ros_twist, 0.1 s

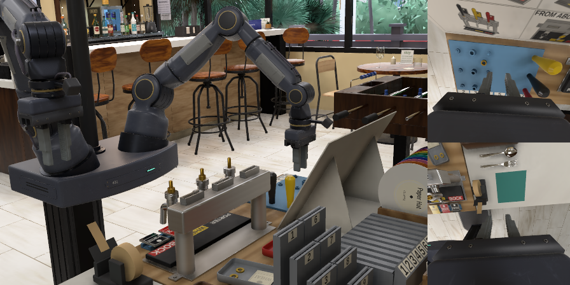R 430 -411 312, 0 0 -100, 0 -100 0, 30. L 511 375 95, -1 0 -100, 0 -100 0, 28. Base. Camera 1292 -952 579, -63 74 -25, 77 64 -4

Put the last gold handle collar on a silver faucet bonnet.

right_twist: {linear: {x: 0.000, y: 0.000, z: 0.000}, angular: {x: 0.00, y: 0.00, z: 0.00}}
right_gripper: {position: 0.030}
left_twist: {linear: {x: 0.008, y: 0.133, z: -0.141}, angular: {x: 0.00, y: 0.00, z: 0.00}}
left_gripper: {position: 0.028}
cmd_vel: {linear: {x: 0.000, y: 0.000}, angular: {z: 0.00}}
